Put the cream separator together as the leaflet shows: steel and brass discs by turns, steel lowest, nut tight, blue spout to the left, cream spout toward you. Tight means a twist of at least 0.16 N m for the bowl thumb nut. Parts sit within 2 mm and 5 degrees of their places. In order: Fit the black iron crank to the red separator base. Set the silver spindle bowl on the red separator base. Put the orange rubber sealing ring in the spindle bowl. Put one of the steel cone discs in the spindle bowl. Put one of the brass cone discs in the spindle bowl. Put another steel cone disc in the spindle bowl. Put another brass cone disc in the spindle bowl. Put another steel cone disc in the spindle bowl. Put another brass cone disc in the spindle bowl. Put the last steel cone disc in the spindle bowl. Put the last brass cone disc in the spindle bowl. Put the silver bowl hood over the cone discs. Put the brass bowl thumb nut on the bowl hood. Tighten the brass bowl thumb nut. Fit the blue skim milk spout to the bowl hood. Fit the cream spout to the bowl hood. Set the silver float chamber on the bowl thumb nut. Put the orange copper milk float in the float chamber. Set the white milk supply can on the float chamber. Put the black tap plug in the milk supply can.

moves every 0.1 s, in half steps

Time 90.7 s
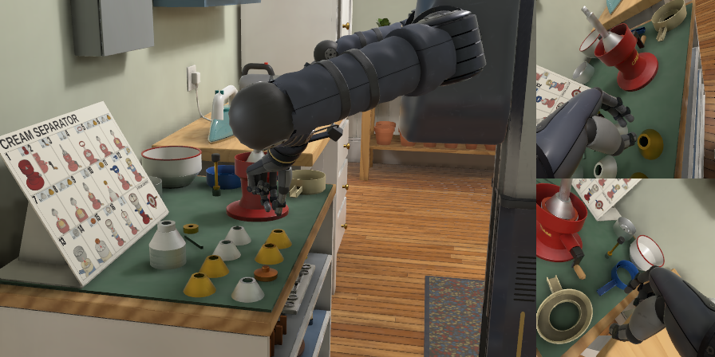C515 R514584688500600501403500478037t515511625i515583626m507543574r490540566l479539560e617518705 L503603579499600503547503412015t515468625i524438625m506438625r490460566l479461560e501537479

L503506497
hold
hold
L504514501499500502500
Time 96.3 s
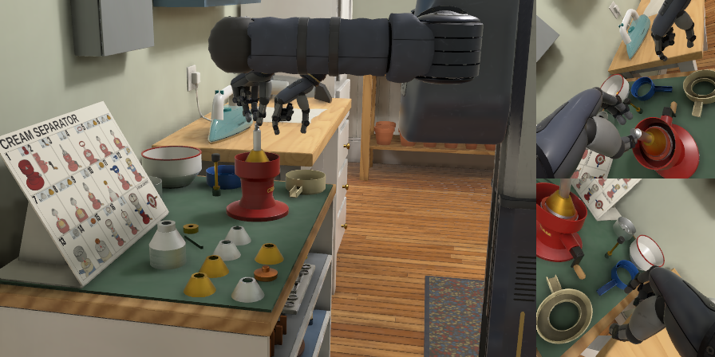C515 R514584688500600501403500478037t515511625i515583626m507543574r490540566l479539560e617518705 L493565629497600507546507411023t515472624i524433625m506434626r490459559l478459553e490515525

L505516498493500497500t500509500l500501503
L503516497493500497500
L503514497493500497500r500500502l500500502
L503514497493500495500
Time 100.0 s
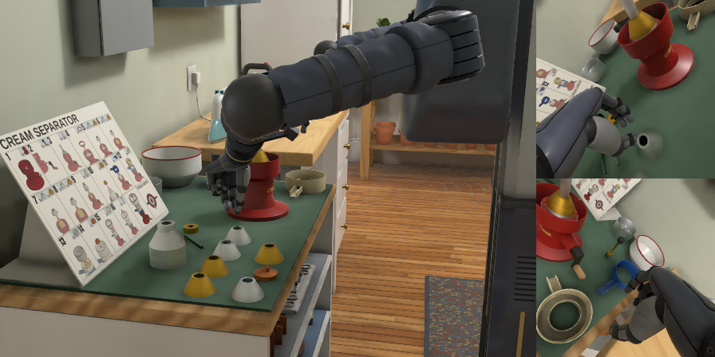C515 R514584688500600501403500478037t515511625i515583626m507543574r490540566l479539560e617518705 L482604584498600502547503412015t515468624i523438625m506438625r490460566l479461559e498534483

L503528499
L504540500502500501500
L504546501
L502540501
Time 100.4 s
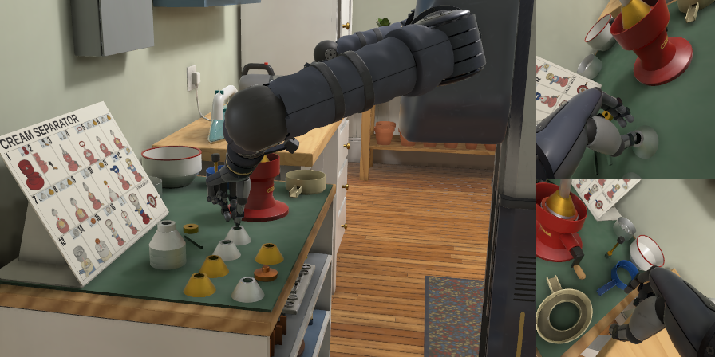C515 R514584688500600501403500478037t515511625i515583626m507543574r490540566l479539560e617518705 L482611584498600503547504412015t515468624i523438625m506438625r490460566l479461559e499539484

L503528499500500500500
L503514499
L504506500t500496500i500504500m500504500
Lt500495500i500505500m500505500
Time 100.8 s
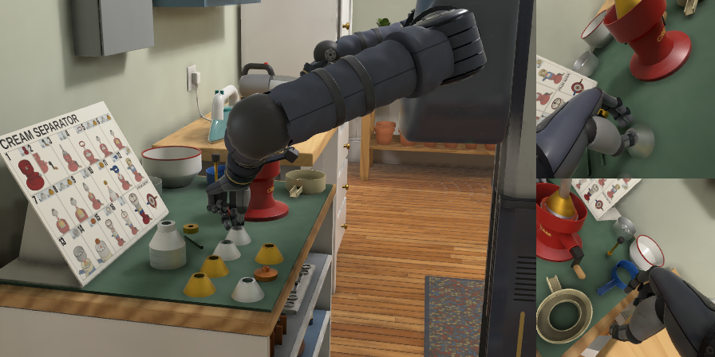C515 R514584688500600501403500478037t515511625i515583626m507543574r490540566l479539560e617518705 L482615584498600503547504412013t515467624i523439626m506439625r490460566l479461559e500541484

L505502498i500505500m500505500
L504500495t500496500i500506500m500505500
Lt500496500i500506500m500505500
Lt500501500i500506500m500500499
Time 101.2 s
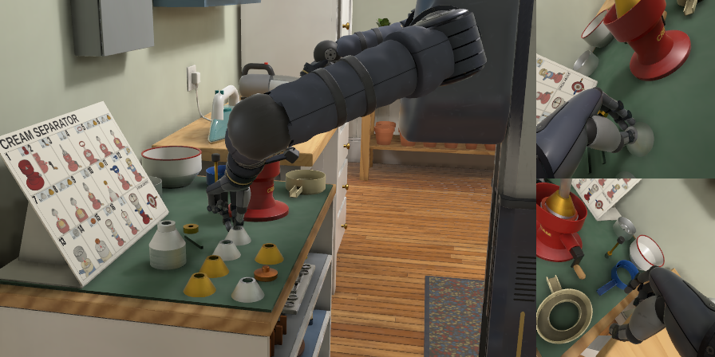C515 R514584688500600501403500478037t515511625i515583626m507543574r490540566l479539560e617518705 L482615583498600503547504412004t515463624i524444626m506444626r490460566l479461559e500541483

L504502500t500495498i500502498m500502498r500500499
Lt501489496i499503497m499504497r500500497l500500498
Lt501486495i499504497m499506498l501500497
Lt502490497i499503499m500504499r500500497
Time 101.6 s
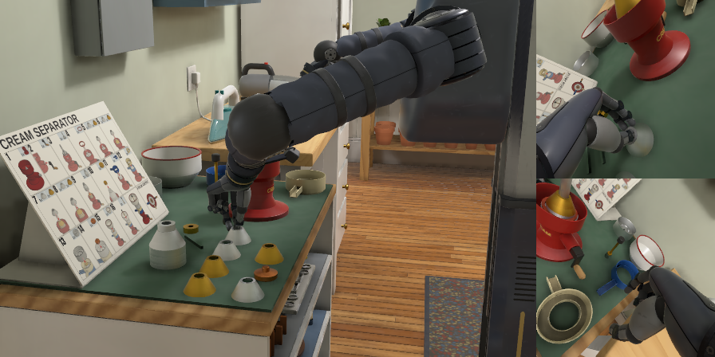C515 R514584688500600501403500478037t515511625i515583626m507543574r490540566l479539560e617518705 L482615583498600503547504412001t515462624i524447625m506445625r490460564l479461558e500541483

Lt502490497m500505498r500500497l501499497
L503502499t502489496i499504498m500507497r500500497
L504492500t502487496i499505498r500500497l500500498
L506478502r500500497l500500498
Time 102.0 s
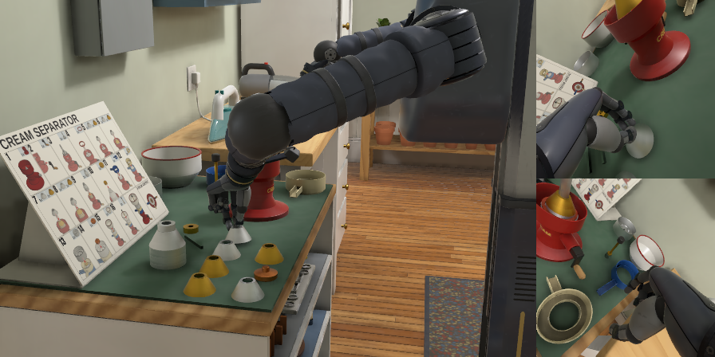C515 R514584688500600501403500478037t515511625i515583626m507543574r490540566l479539560e617518705 L482614583498600503547504412000t515461624i524447625m506446625r490460561l479460555e500541483

L505456515l500500498
L508438529502500501500e481464523
L512424546i498506498m499507497r500499498l500499498
L513418554502500501500
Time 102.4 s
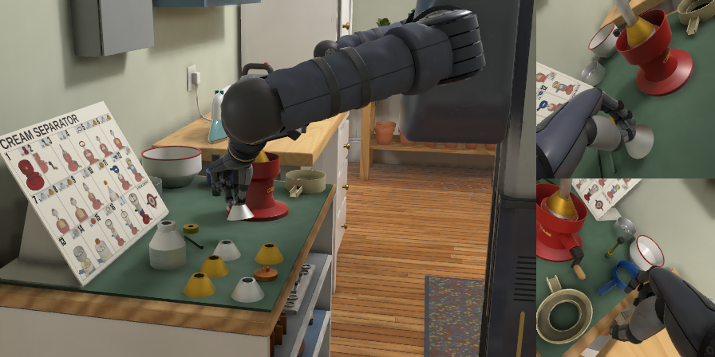C515 R514584688500600501403500478037t515511625i515583626m507543574r490540566l479539560e617518705 L483604587498600504547505412000t515460624i524446625m506446625r490460558l479460553e497535486

L516414560504500501500
L516414560m500507496r500499499l500499499
L516414560503500503500e478452556
L516412560
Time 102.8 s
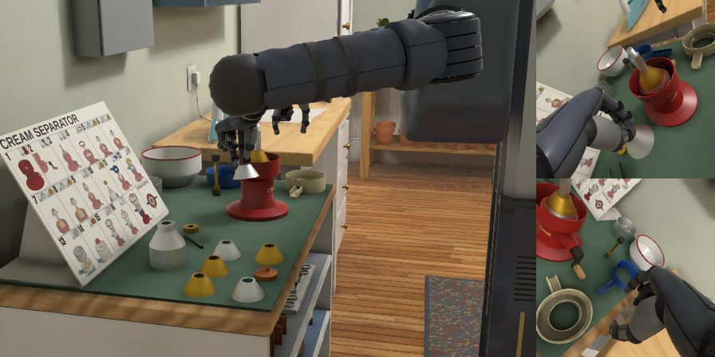C515 R514584688500600501403500478037t515511625i515583626m507543574r490540566l479539560e617518705 L486583602497600507547508412000t516461624i523446625m506446625r490459557l478458551e492526497

L516412560504500501500r499498499
L516414560504500501500
L514414559504500501500
L516418560504500501500
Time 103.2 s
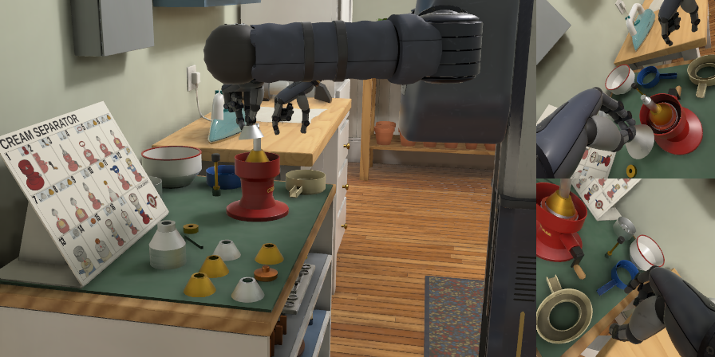C515 R514584688500600501403500478037t515511625i515583626m507543574r490540566l479539560e617518705 L488566613496600509547510412000t516461624i523446625m506446625r490457556l478458551e490516509

L517440567506500502500e499468564
L520470572505500504500
L516512560
L511544538502500501500
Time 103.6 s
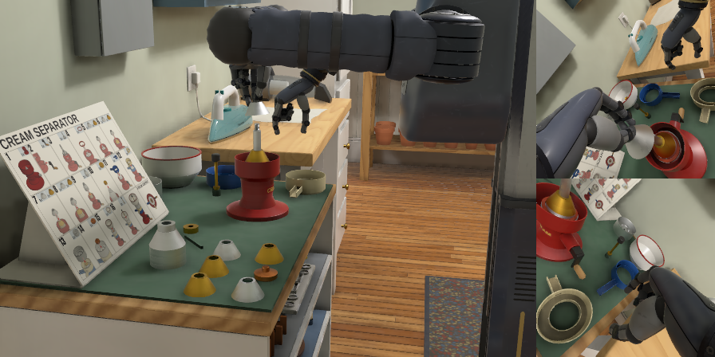C515 R514584688500600501403500478037t515511625i515583626m507543574r490540566l479539560e617518705 L492555628494599512546513412000t516461624i523446625m506446625r490457556l478458551e490512522

L505550515
L502536501502500501500
L503518497
hold
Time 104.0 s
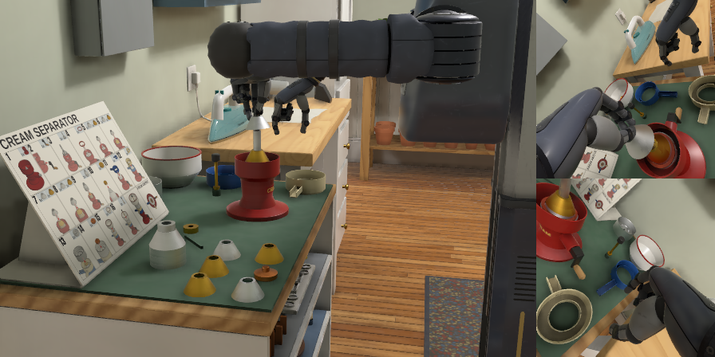C515 R514584688500600501403500478037t515511625i515583626m507543574r490540566l479539560e617518705 L492564631494599512546514412000t516461624i523446625m506446625r490457556l478458551e490518524

hold
hold
L500502500t500488496
L498502499t500491497i499504498m500505497
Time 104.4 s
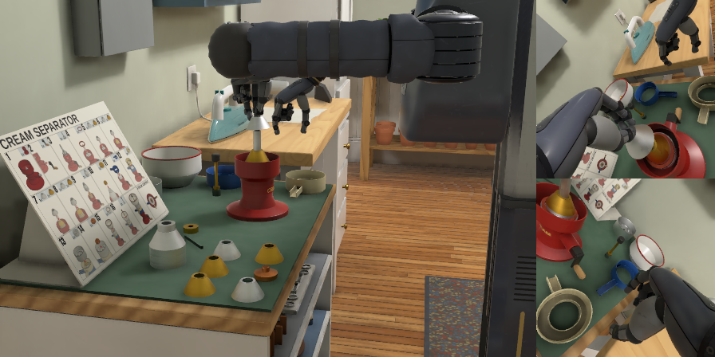C515 R514584688500600501403500478037t515511625i515583626m507543574r490540566l479539560e617518705 L492564631494599512546514412000t516461624i523446625m506446625r490457556l478458551e490518524

L500500500t500497499i500501499m500502499
Lt500501500i500499500m500499500
L505500498498502499500t500502500i500498500m500498500
L508502495494502498500t500503500i500496500m500496500
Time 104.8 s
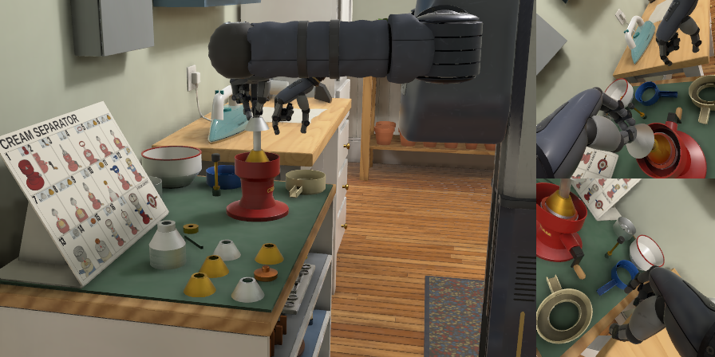C515 R514584688500600501403500478037t515511625i515583626m507543574r490540566l479539560e617518705 L492564631494599512546513412003t515463624i524445625m507445625r490457556l478458551e490518524

L507502492493500497500t500504500i500494500m500495500
L507504492493500497500t500513500i500487500m500487500r500501502l500500503
L507510494493500497500t500516500i500484500m500484500r500502506l500501504
L506514496493500495500r500501504l501502506
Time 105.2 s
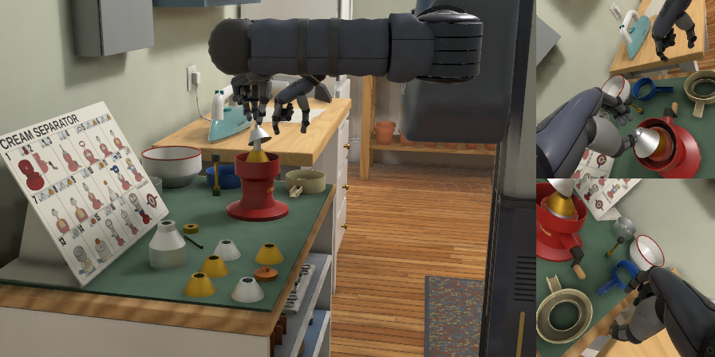C515 R514584688500600501403500478037t515511625i515583626m507543574r490540566l479539560e617518705 L493565629496600507546508411025t515473624i524433625m507433625r490458558l478459553e490516525

L505516498493500495500r500501506l501501503
L503516497493500497500r500501505l500500502
L503516497493500497500l500500502
L503516497494500498500m500499500r500500502
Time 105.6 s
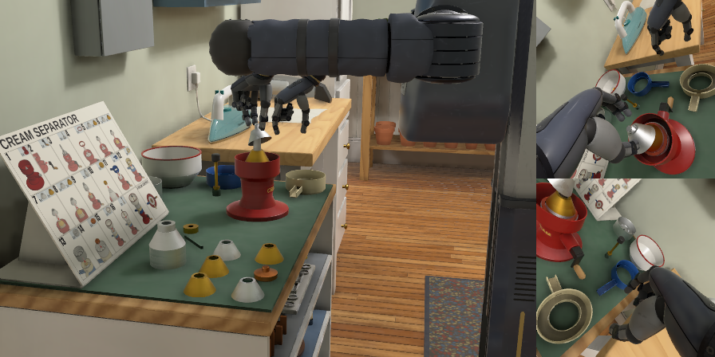C515 R514584688500600501403500478037t515511625i515583626m507543574r490540566l479539560e617518705 L493568629499600502546502411039t515480624i524426625m507427625r490460564l478460557e490517526

L505516498r500500501e500502504
L504514500498500499500l501500501
L503510499
L503512499
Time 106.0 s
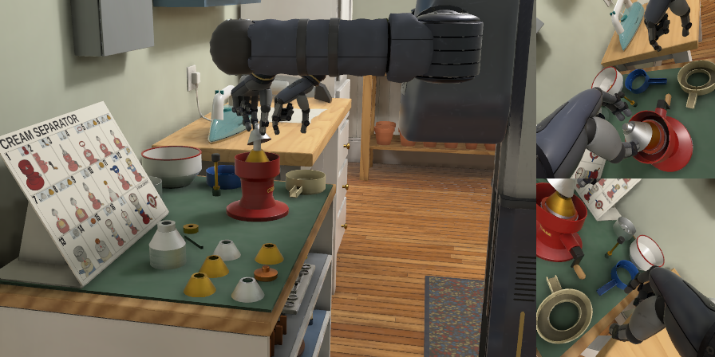C515 R514584688500600501403500478037t515511625i515583626m507543574r490540566l479539560e617518705 L493571629500600500546500411039t515481624i524426625m507426625r490460566l479460559e491517527

L503512499l500501501
L503512499
hold
hold
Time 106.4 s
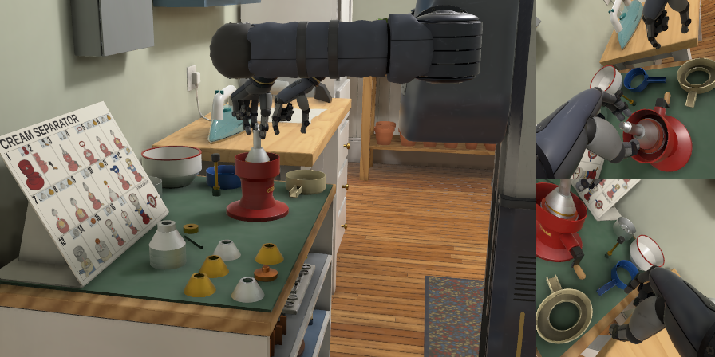C515 R514584688500600501403500478037t515511625i515583626m507543574r490540566l479539560e617518705 L493573628500600499546500411039t515481624i524426625m507426625r490460566l478461559e491518527

hold
L503488499
L503472499t500496500i500503500m500503500
L504448491t500488500i500511500m500511500
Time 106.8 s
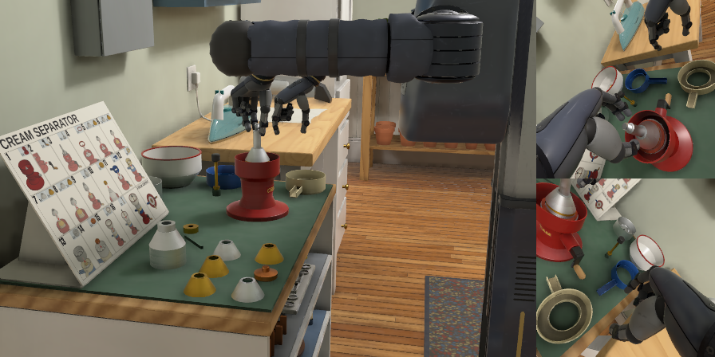C515 R514584688500600501403500478037t515511625i515583626m507543574r490540566l479539560e617518705 L493570628500600500546500411038t515480624i524427625m507426625r490460566l478461559e491517527

L507434477
L507450447502500501500t500499500i500499500m499500500
L509486420t500495499i500502500m500502500r500500499l501500499e496494421
L510526407t500501500i500500501m500500501r500500501l501500500e498514409
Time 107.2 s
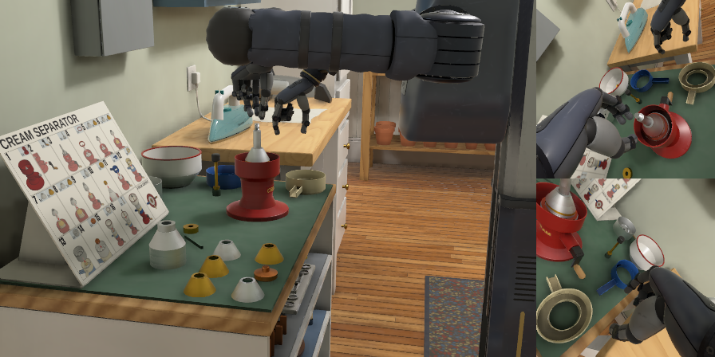C515 R514584688500600501403500478037t515511625i515583626m507543574r490540566l479539560e617518705 L494561618499600501546501411025t515472624i524433625m506433625r490460566l478461559e490512516

L509554409500500500500t500494499i500505500m500505500r500500499l501500499e503532413
Re484504502 L510568414t501491497i499506498m500506498r500500497l500500498e510544414
L510570414500500500500t500501500i500502499m500501499r500500501l500500501e516548410
L510566414t500498499i500503499m500502499r500499500l500500501e522542410
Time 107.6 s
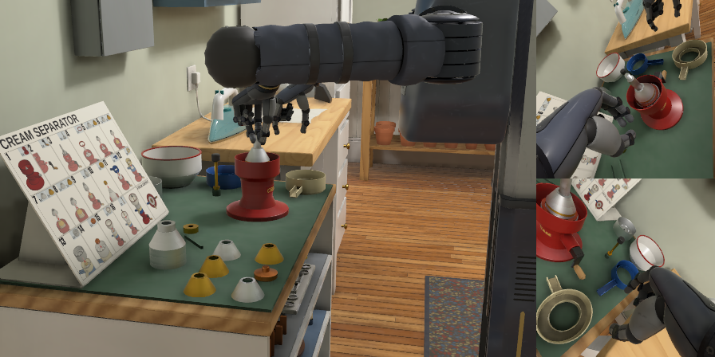C515 R514584688500600501403500478037t515511625i515583626m507543574r490540566l479539560e617518705 L495573599499600502546502411011t516465622i523439624m506439624r490460564l479461558e492519497

L510568412500500500500t499504502i501499501m500500501r500500502e529540415
L510568412502500501500t500500501i500499501m500500501e536534413
L510568414t500495499i499501500m500503500r500500498l500500498
L510568414t500499500i499500500m500500501r500500501l501500500
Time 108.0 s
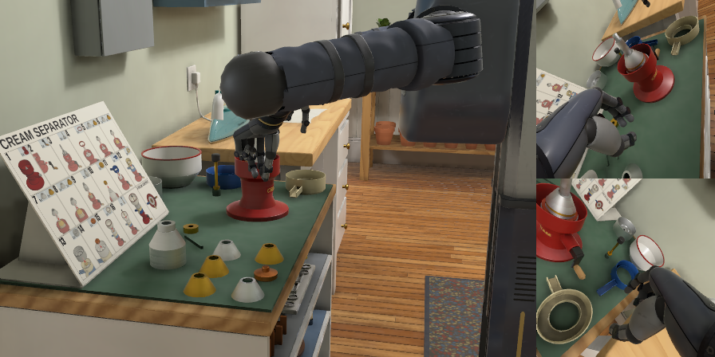C515 R514584688500600501403500478037t515511625i515583626m507543574r490540566l479539560e617519705 L497587580499600503546503411013t515467624i524438625m506439625r490460566l479461559e499527478

L512566414t500501500i500500501r500500501l500500501
L511562421500500500500i501499501
L508556428t500502501
L507542449t500501501
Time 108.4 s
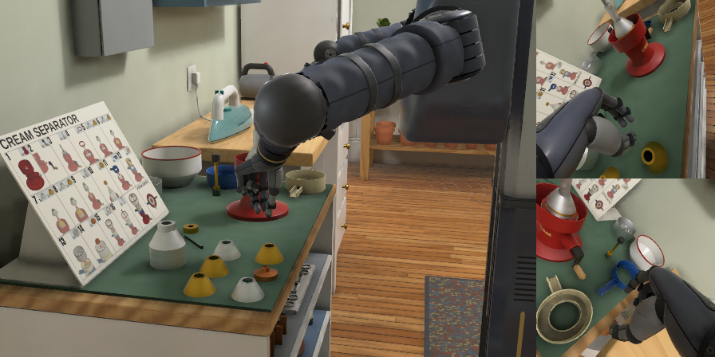C515 R514584688500600501403500478037t515511625i515583626m507543574r490540566l479539560e617519705 L498599565499600503546503411014t515467624i524438626m506439626r490460566l478461560e511532461

L505526470
L502512488
L501504496500498500500
hold
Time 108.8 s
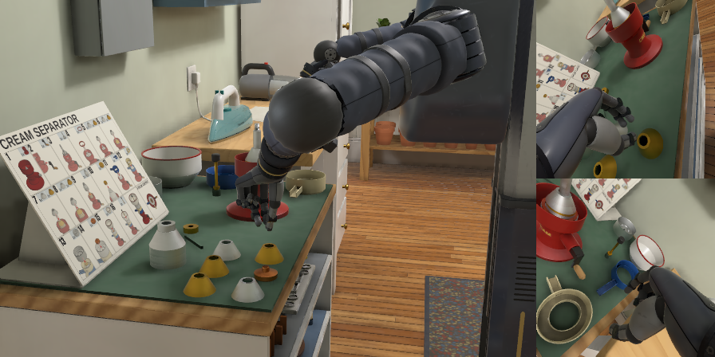C515 R514584688500600501403500478037t515511625i515583626m507543574r490540566l479539560e617519705 L499604559499600503547503412015t515468625i524438626m506439626r490460566l478461560e515533458

hold
L504514501
L504528501499502502500
L504542501e492518514
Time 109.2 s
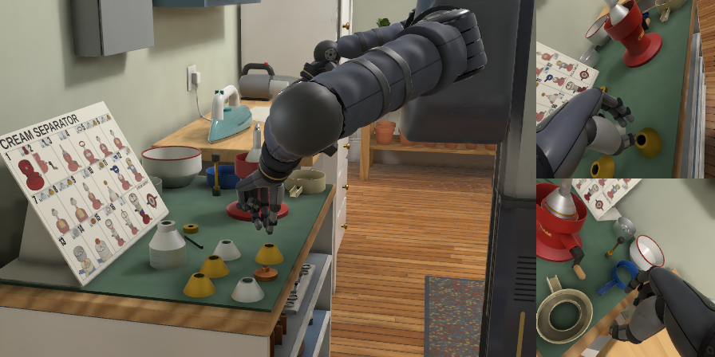C515 R514584688500600501403500478037t515511625i515583626m507543574r490540566l479539560e617519705 L499606559498600503547503412014t515468625i524438626m506439626r490460566l478461560e515534458

L502546501e492518514
L502540501e493516512
L504530501
L504516500
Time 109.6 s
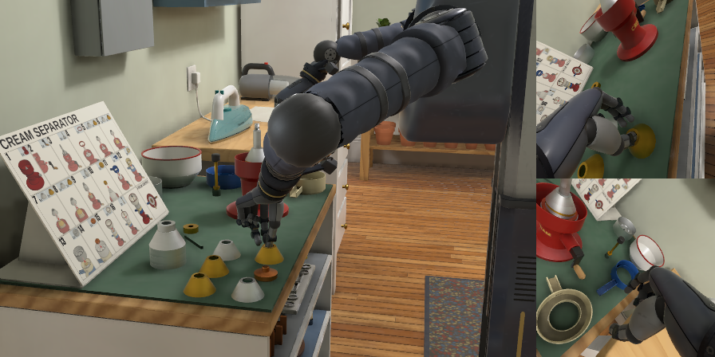C515 R514584688500600501403500478037t515511625i515583626m507543574r490540566l479539560e617518705 L499614559498600503546503411014t515468625i524438626m506439626r490460566l478461560e514538460

Lt500495500i500506500m500505500
Lt500495500m500506500
L503502497t500495500i500507500m500506500
Lt500495500i500507500m500506500
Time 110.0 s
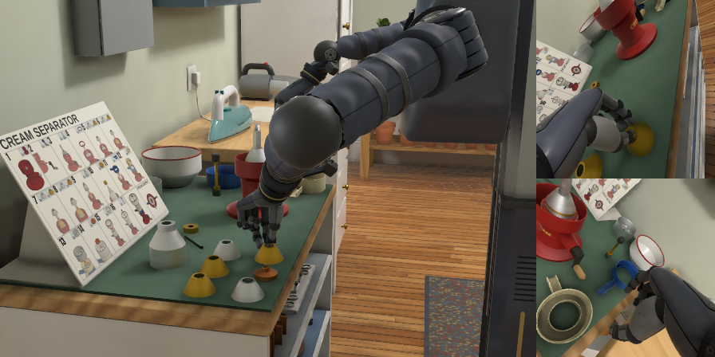C515 R514584688500600501403500478037t515511625i515583626m507543574r490540566l479539560e617518705 L499615559498600503546503411005t515464625i524444626m506444626r490460566l478461560e515539460

L505502498t500498499m500502499
L505502498t500494498i499504498m500504498r500500499l501500499
Lt501488495i498505497m499506496r500500497l501500497
Lt502484494i498505496m499507496
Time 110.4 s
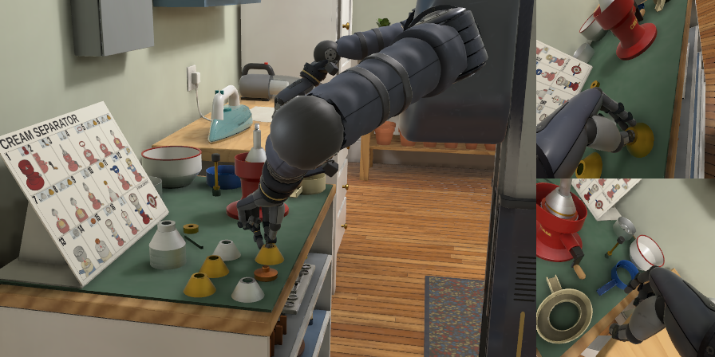C515 R514584688500600501403500478037t515511625i515583626m507543574r490540566l479539560e617518705 L499615558498600503546504411002t515463624i524447626m507445626r490460565l479461559e515539459

Li498505497r500500497
Lr500500497l501500497
Lt502488496i498506498r500500497
L503500499r500500497
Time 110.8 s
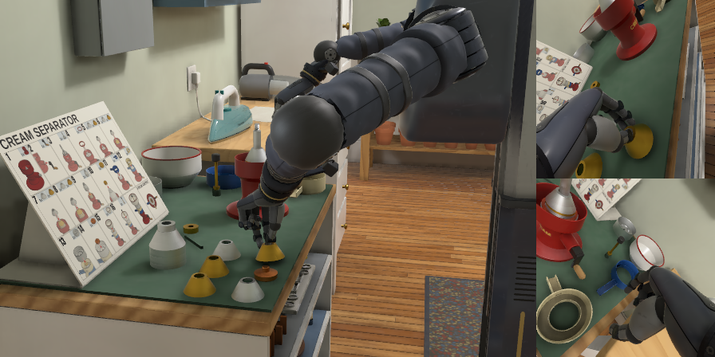C515 R514584688500600501403500478037t515511625i515583626m507543574r490540566l479539560e617518705 L499615558498600503546504411001t515461624i523446625m506445625r490460562l479461555e515539459

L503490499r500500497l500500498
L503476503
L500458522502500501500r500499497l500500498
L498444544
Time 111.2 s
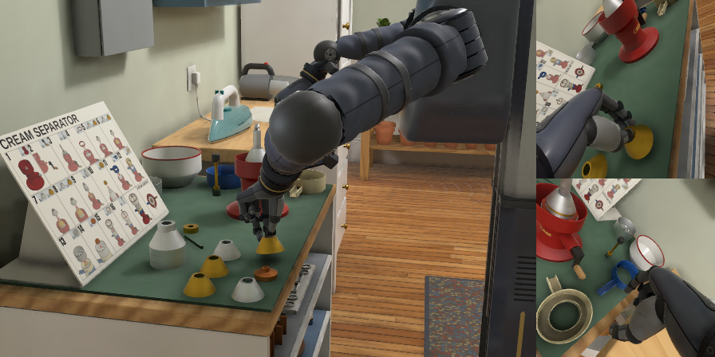C515 R514584688500600501403500478037t515511625i515583626m507543574r490540566l479539560e617518705 L499610560498600504546504412000t515461624i523446625m506445625r490460559l479461553e514536460

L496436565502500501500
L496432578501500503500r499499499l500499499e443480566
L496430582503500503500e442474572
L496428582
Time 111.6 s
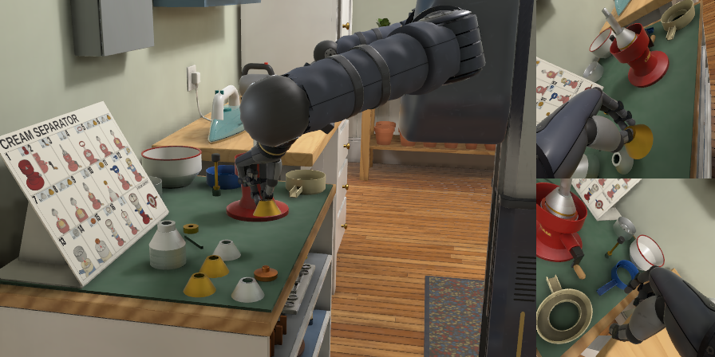C515 R514584688500600501403500478037t515511625i515583626m507543574r490540566l479539560e617519705 L497595575497600505546506412000t515461624i523446625m506445625r490459557l479460552e504533472

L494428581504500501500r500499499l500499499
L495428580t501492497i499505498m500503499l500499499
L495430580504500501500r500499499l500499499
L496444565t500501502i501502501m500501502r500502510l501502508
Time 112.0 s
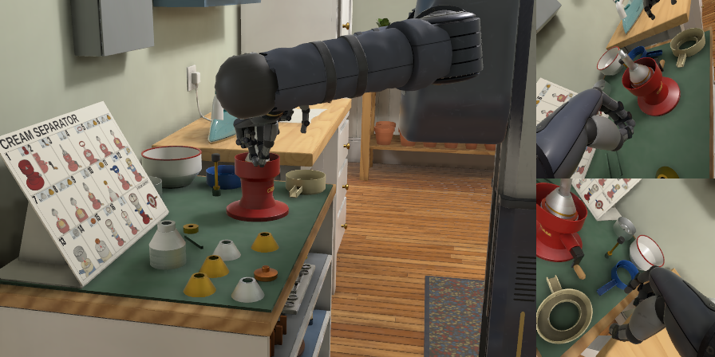C515 R514584688500600501403500478037t515511625i515583626m507543574r490540566l479539560e617519705 L496579593496600507546508412000t515457622i523448625m506449623r490458556l478459551e495526488

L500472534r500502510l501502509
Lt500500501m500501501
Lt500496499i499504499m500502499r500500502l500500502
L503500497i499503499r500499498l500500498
